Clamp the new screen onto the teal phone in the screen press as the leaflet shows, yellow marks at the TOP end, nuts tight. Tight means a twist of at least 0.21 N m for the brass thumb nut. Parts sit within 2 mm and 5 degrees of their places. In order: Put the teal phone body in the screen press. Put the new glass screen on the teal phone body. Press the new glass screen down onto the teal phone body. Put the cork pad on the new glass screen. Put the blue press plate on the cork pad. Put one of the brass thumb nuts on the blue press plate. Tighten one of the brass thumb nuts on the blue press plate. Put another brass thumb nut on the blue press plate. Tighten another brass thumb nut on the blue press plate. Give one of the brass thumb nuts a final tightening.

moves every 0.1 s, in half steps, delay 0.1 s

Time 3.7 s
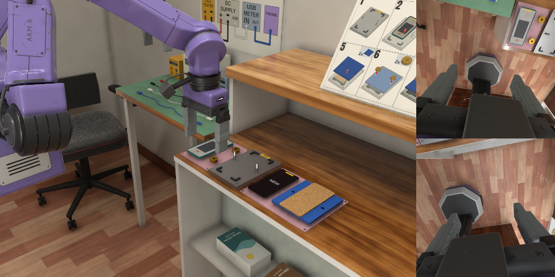C529 R501608446500600500566500424094e426514442 L464582554500600500566500425094e384526529

hold
B500500497
B500500488
B500500476
B500500463
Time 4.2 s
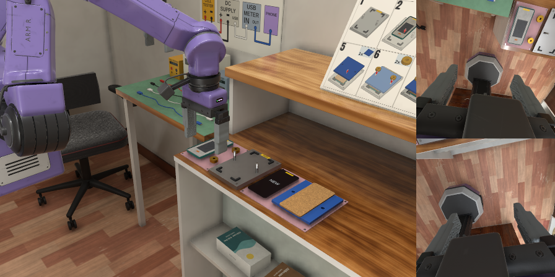C529 R500608442500600500563500422094e426514440 L467583551500600500563500423094e386526529

R502500496 L502500495 B500500452
R500500496 B500500442
R500500496 L502500496 B500500434
B500500427
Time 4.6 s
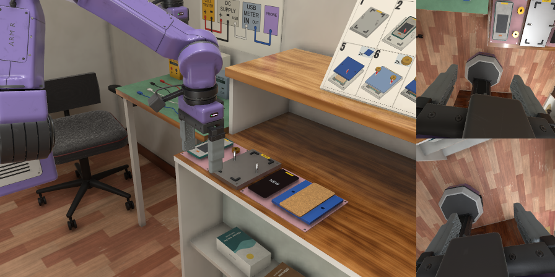C529 R496608418500600500548500412094e424514431 L484583531500600500548500412094e399526525

L501498498 B500500423
B500500420
B500500419
R498500499 B500500420
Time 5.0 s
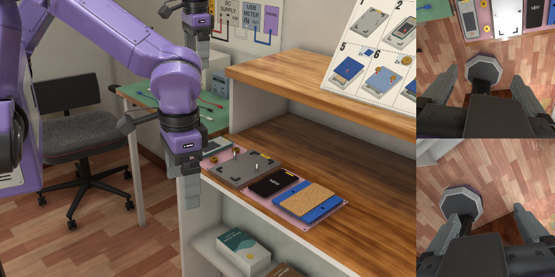C529 R485608389500600500526500403094e418514419 L500582502500600500526500403094e415526516

B500500423
B500500428
B500500435
L499500502 B500500444
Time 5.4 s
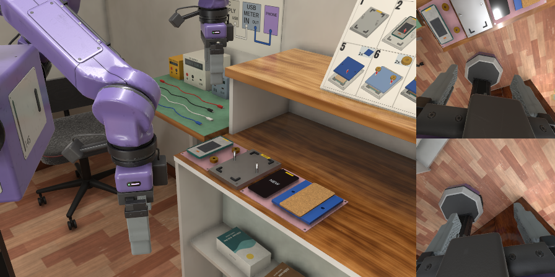C529 R470608367500600500506500400094e410514410 L508582475500600500506500400094e428526505

R501498503 B500500454
B500500465
L500500504 B500500477
R501500503 B500500489
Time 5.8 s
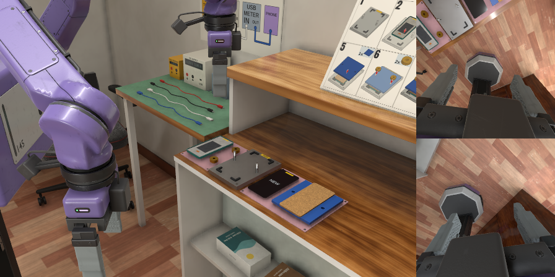C529 R462608358500600500496500400094e405514406 L509582462500600500497500400094e434526499

R503500503 L500500504 B506500504
B519500521
L505502504 B535501538
B548502552
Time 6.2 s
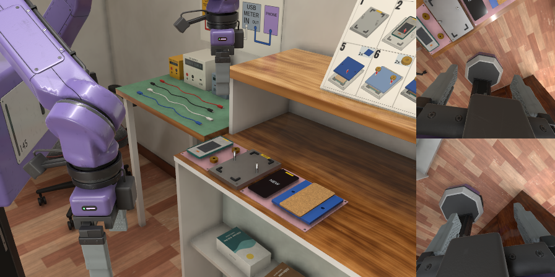C529 R473608363501600500502500400094e415514408 L514581469501600500502500400094e438526502

R513504506 L514508508 B556503560
B558503562
B555503557
B546502548
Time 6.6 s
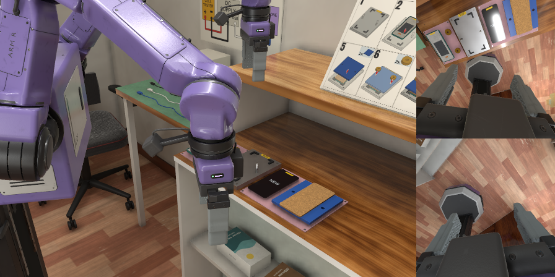C529 R516608387500600500521500402094e445514417 L536583499500600500521500402094e452526514

L493496497 B533501535
B517501518
L493494492
R490496493 L491494491
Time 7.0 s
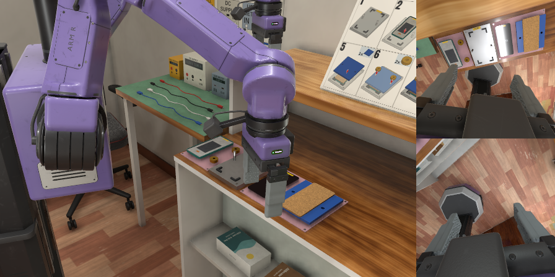C529 R525608394500600500525500403094e456514422 L540583507500600500526500403094e456526520

hold
hold
R505502502
hold
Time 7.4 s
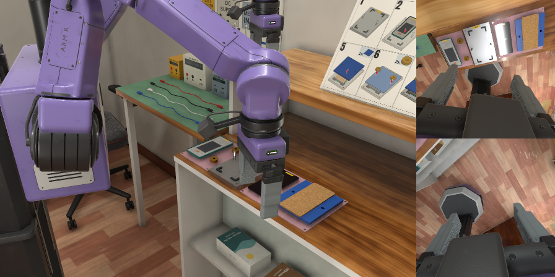C529 R525608393500600500525500403094e456514422 L540583506500600500526500403094e456526519

hold
hold
hold
L502500501
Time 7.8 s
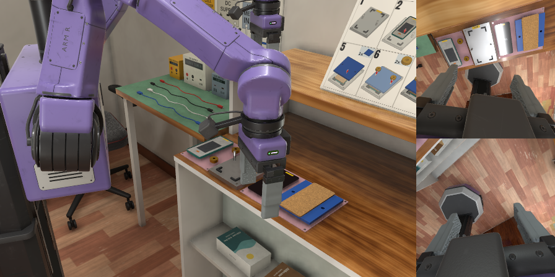C529 R524608393500600500525500403094e456514422 L539582506500600500526500403094e456526519

hold
L500500500
R502504510500498500500 L492510503500498500500
R508512526500496500500 L482522510500496500500
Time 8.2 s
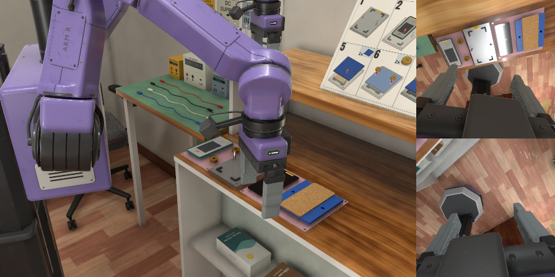C529 R525608393500600500526500403094e456514422 L539583506500600500526500403094e456526519

R519524550500492500500e512502499 L471546520500492500500
R527534576500488500500e521502492 L458568529500488500500
R534542594500484500500e529504489 L446586537500484500500
R538548605500482500500e539508491 L440594541500482500497
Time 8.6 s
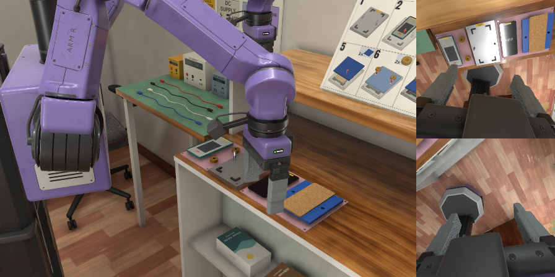C529 R529614405500600500532500405094e459515422 L533593511500600500532500405094e451522521

R538550609501480498500e549512489 L436598544500482500500
R539550612501480498500e554516498 L435600543500482500500
R539550612503480499500e558522502 L435602543500482500500
R541552613503482499500e561530515 L435602541500480500497
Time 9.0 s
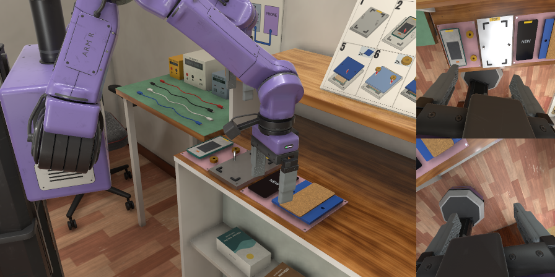C529 R537624426500600499544500410094e469518421 L520614519500600500544500410088e446519524

R541552613503482499500e564536514 L437602542500480500500
R542552611501482498500e563544522 L437600542500480500500
R540552610501480498500e563550520 L435600541502482501500
R540552610501480498500e562556528 L435600541502482501500
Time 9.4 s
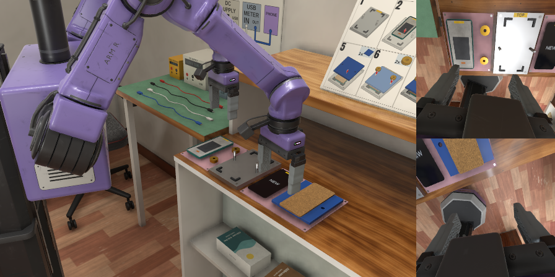C529 R543632443500600500553500415094e480525425 L511629526500600500553500415088e447520526

R538550609501482498500e562560524 L437598542500482500500
R538548605501484498500e557564528 L441594539500482500500
R533540587501486498500 L450578532500486500500
R525530566501488498500 L461558524500488500500
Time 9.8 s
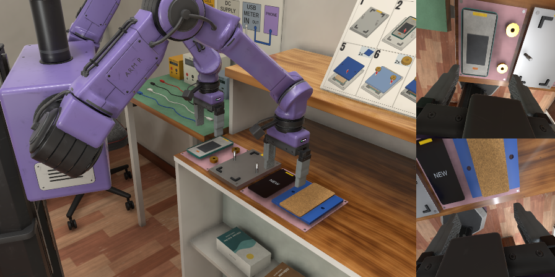C529 R551641463500600499562500422094e490536429 L499647534500600500562500422088e451523529

R515518540e520530509 L476534515
Re513514501
hold
hold
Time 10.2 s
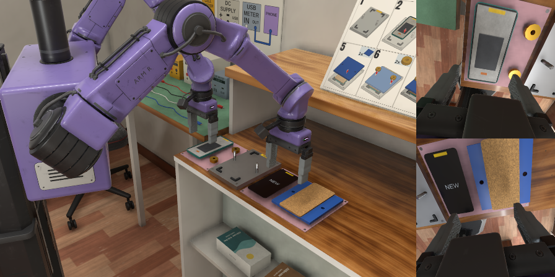C529 R552642466500600500564500423094e493540431 L497650535500600500564500423088e453524530

L500500500
L500502500500500500491
L500518500
L499544497502500501500
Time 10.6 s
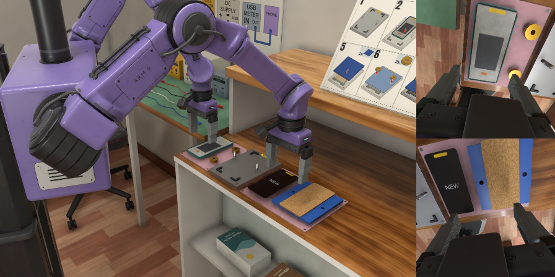C529 R552642466501600500564500423094e493540431 L497652535500600500564500423079e454525530

L499556497
L500552500
L500538500
L498526499
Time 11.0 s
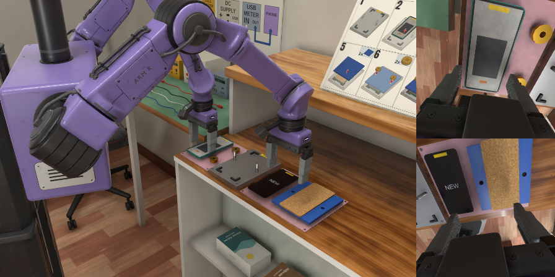C529 R552643466500600500564500423094e493540431 L497661535499600501564501423079e460530530

L498516499
L500510500
L500506500
hold
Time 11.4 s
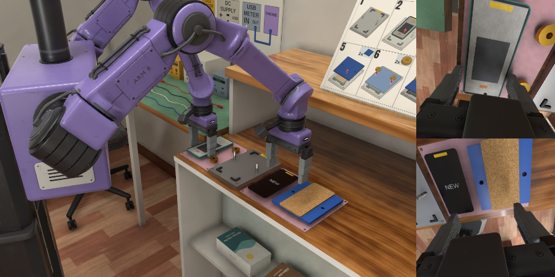C529 R552642466500600500564500423094e493540431 L497663535500600501564501423079e462532530

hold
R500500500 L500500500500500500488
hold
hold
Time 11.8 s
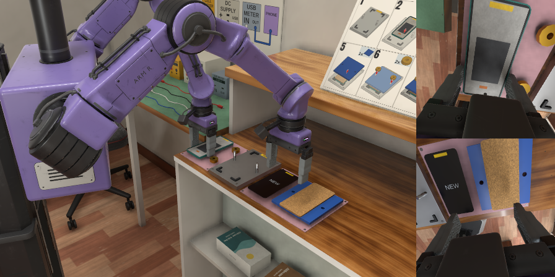C529 R552643466500600500564500423094e493540431 L497663535500600501564501423071e462532530

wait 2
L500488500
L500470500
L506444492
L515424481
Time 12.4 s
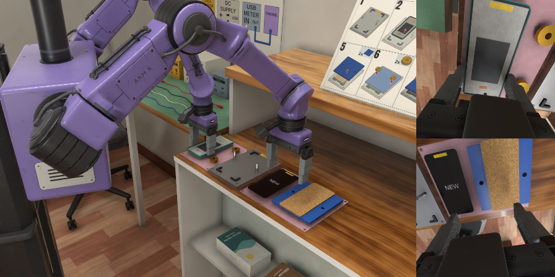C529 R552643467500600500564500423094e493540431 L497659534500600500564501423072e459529530

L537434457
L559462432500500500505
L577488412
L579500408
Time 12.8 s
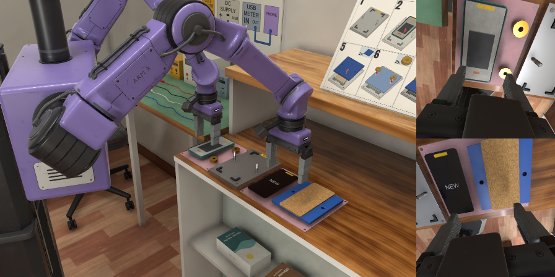C529 R552642466501600500564499423094e493540431 L504650526500600501564501423067e457527522

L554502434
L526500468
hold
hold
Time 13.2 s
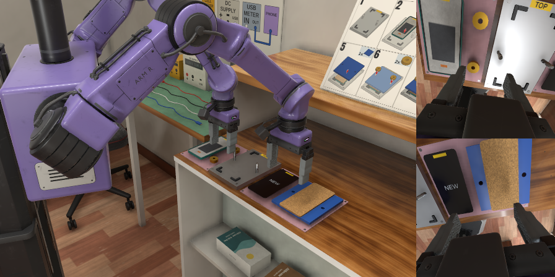C529 R552643466500600500564500423094e493540431 L513650516500600501564501423067e461529517

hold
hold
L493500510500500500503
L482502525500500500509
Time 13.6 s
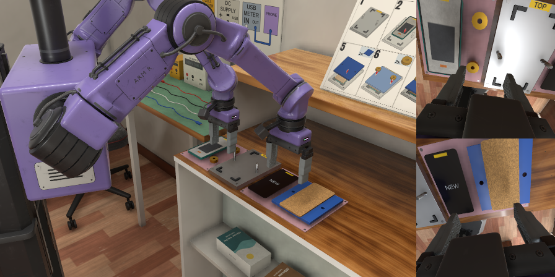C529 R552643466500600500564500423094e493540431 L513650516500600501564500423067e460529518

L468502547
L457504562500498500507
L450504572
L450506572500498500503
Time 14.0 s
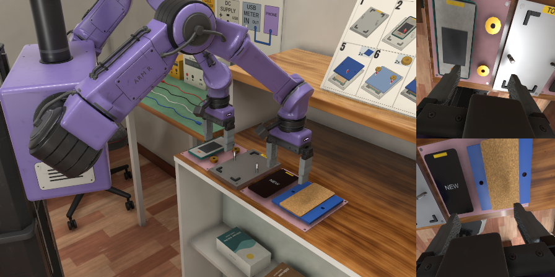C529 R552643466500600500564500423094e493540431 L506651526500600500565500424083e458527523

L458504560
L469504545
L482502525
hold
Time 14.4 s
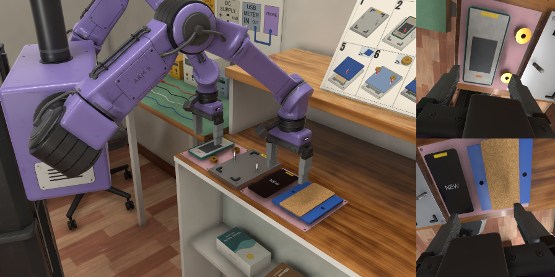C529 R552643467500600500564500423094e493540431 L500651535500600500565500424086e455526529

hold
hold
hold
L500524500499500502493
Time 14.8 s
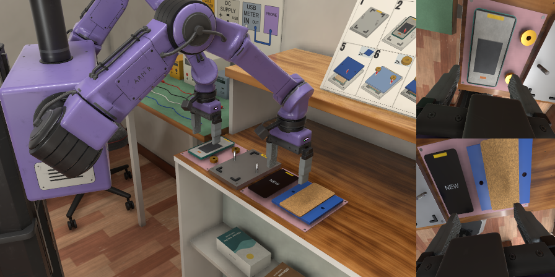C529 R552643466500600500564500423094e493540431 L500651535500600500565500424086e455526529

L500546500
L500554500
L502544501
L500530500
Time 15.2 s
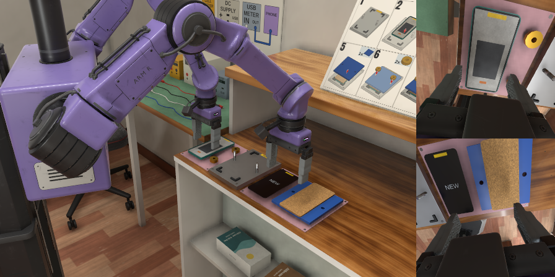C529 R552643466500600500564500423094e493540431 L500658535499600500565501424079e461531530

L498520499
L498514499
L500510500
hold
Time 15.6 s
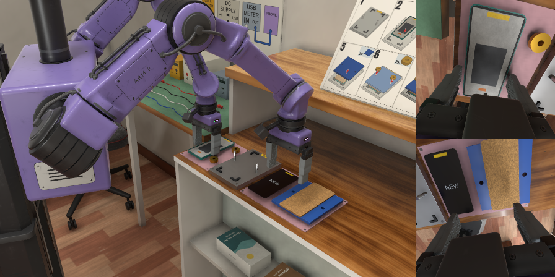C529 R552643466501600500564500423094e493540431 L500662535499600500565501424079e463533530

hold
hold
L500498500498500499488
hold
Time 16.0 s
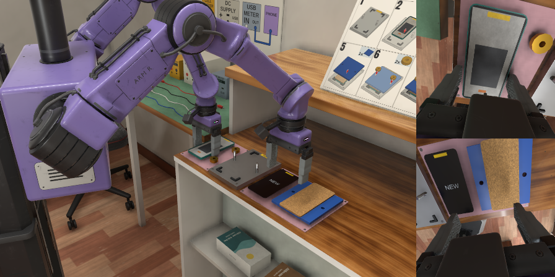C529 R552643466500600500564500423094e493540431 L500663535499600500565500424071e463533530

hold
hold
L500492500
L500476500
L504452495
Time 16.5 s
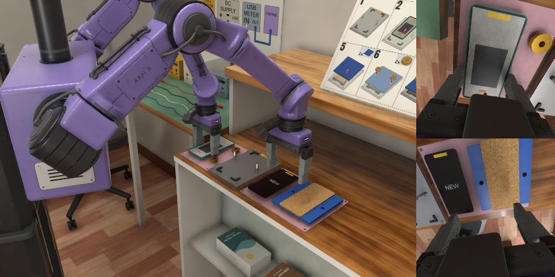C529 R552643466500600500564500423094e493540431 L500662535500600499565500424072e462532531

L511428485
L530430463
L552452438
L571480416
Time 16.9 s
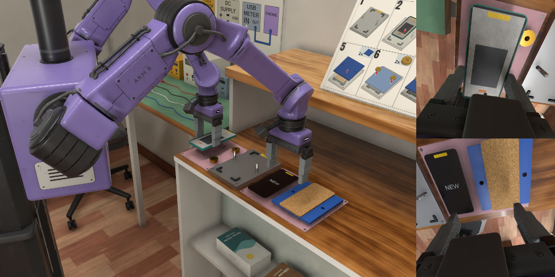C529 R552642467501600500564499423094e493540431 L504650530500600499565500424072e457527526

L582496405
L583500404
L580500406501502498500e537536453
L568508419e537540473
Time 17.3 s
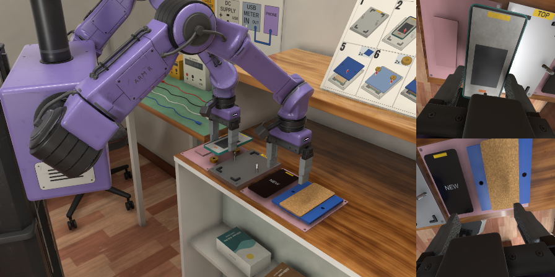C529 R552643466500600500564500423094e493540431 L518650513499600500565501424072e463532516

L550526439e536542492
L529540465e533542509
L514548484e527536512
L504538495e520526509
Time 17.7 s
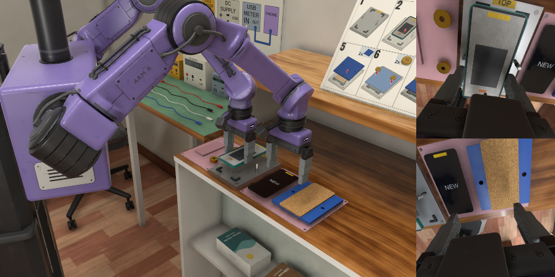C529 R552643466500600500564500423094e493540431 L525656505499600500565500424072e469539516

L500522500e512514503
Le504504500
L499500502500500500500
hold
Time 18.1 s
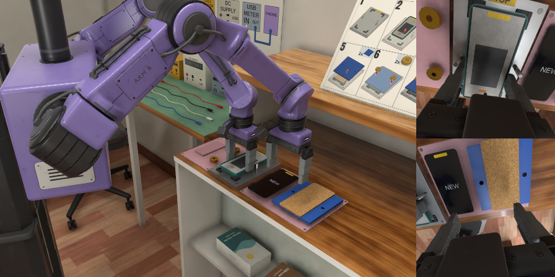C529 R552643466500600500564500423094e493540431 L525659505500600500565500424072e471541516

hold
L503500499496500494500
L503502497494502489500
L503506497496502489500
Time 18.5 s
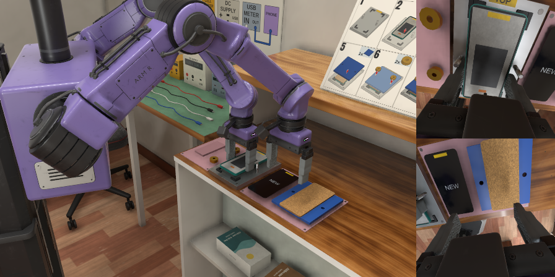C529 R552643466500600500564500423094e493540431 L526659505502600498564497423072e470541517

L501508498499500493500
L498508499
L495504496
L495502496497500501500
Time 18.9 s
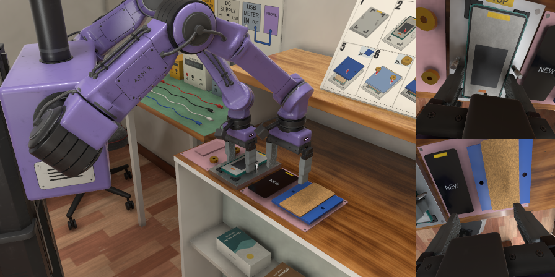C529 R552643466500600500564500423094e493540431 L526660505505600497564495423072e470541517

L496500498496500505500
L497500503
L498500505
L498502504505500504500
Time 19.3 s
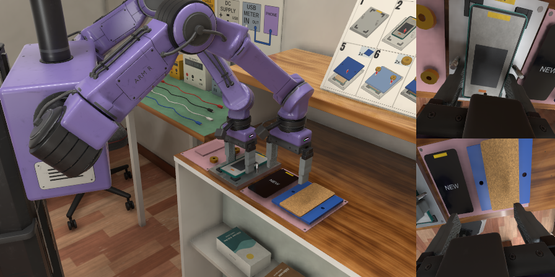C529 R552643467500600500564500423094e493540431 L525661505503600495564495423072e471541519

L498504504508500506500
L499506502508500506500
L500506500
hold
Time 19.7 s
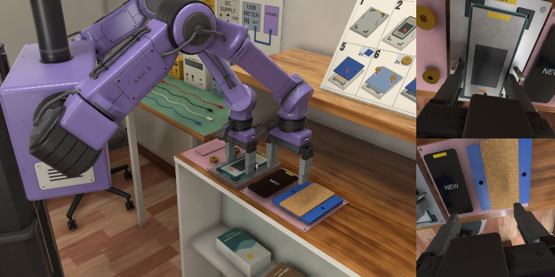C529 R552643466500600500564500423094e493540431 L525661505500600499564499423072e472543516

hold
L500502500500500500500
hold
hold
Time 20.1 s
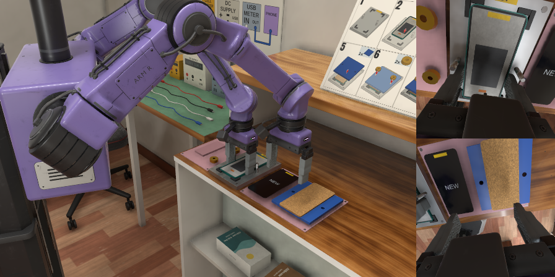C529 R552643466500600500564500423094e493540431 L525662505500600500564500423072e472543516

L500502500500500500510
L500502500500500500509
hold
hold
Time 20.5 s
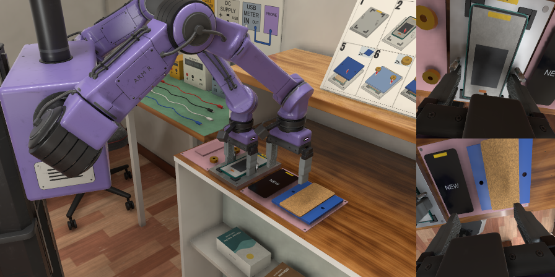C529 R552643467500600500564500423094e493540431 L525662505499600500564500423081e472543516

L500496500
L500482500
L497462501498500499494
L490438508497500497500
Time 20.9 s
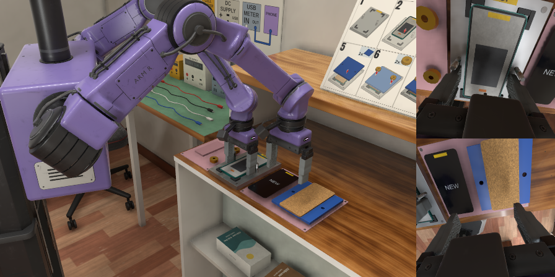C529 R552643466500600500564500423094e493540431 L525658505500600499564500423075e471541516

R497500501 L478422521495500496477
R491504509 L454432543491500491500
R485512519500500500494e500506504 L432452564485500489477
R475524537e507514503 L416470578482500485500
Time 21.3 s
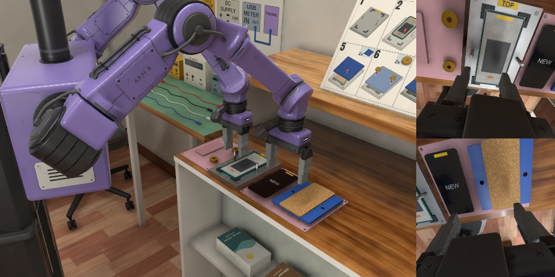C529 R551644468500600500564500423088e493540431 L517647513506600493564491424029e461530524

R467534549500500500497e509518509 L412478583481500485481
R461538557e509522513 L414480579481500485500
R460538554500498500500e509524513 L420480571482500485491
R466532546e512524508 L433484555487500490500
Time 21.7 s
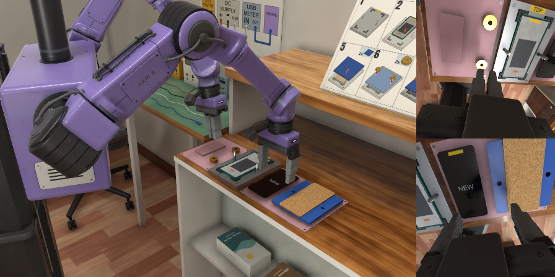C529 R544650478500600499564499423084e494544433 L502643527516597482562476425000e446524544

R475522535e513520501 L451488541490500493500
R487512518 L474494523
R494506508 L491498511498498499500
R499502502
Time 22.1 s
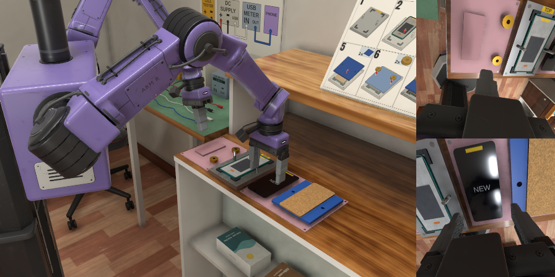C529 R542653481500600500565500424084e496546433 L498642531518596478562472427000e437523552

L500500500
hold
R500504500500500500492
R498522499
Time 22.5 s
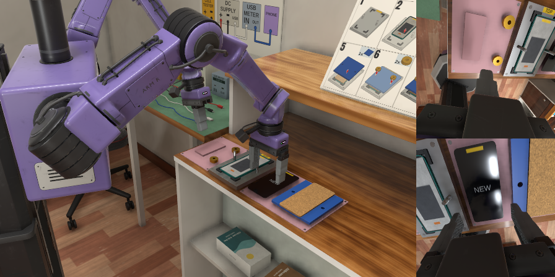C529 R542653482500600500565500424079e496547433 L498642531518596479562472427000e437523552

R499542497
R499548497
R501542498502500501500
R500530500
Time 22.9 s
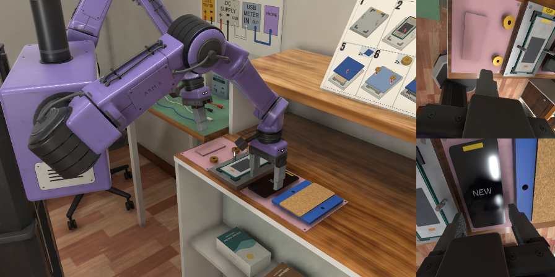C529 R542660481500600500565500424076e497551435 L498642531518596479562472427000e437523552

R500520500
R500512500
R500508500
hold
